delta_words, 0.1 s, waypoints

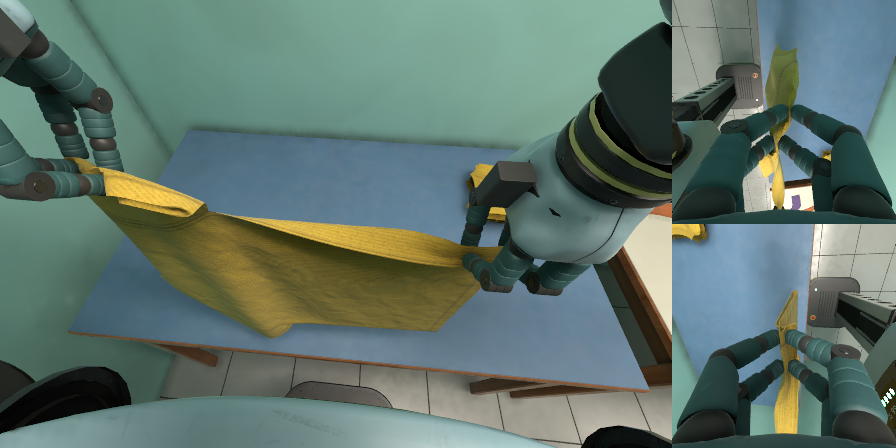R 150 241 131, 1 99 14, -9 14 -99, 0, tips 19 -9 128, 19 8 128, -19 11 129, -19 -6 129. L -197 157 162, 1 99 13, 10 -13 99, 0, tips 19 13 130, 19 -3 131, -19 -16 129, -19 0 130. Base. Head 6 56. Camera 687, 0 83 56, 100 0 0

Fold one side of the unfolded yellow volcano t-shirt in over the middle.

R down 6 away 1 tipnear 1 close 1t500525484i500464471m500461469r500538468 L down 6 away 2 close 1t500470480i500543459m500540472r500463464 B500500500 E495498
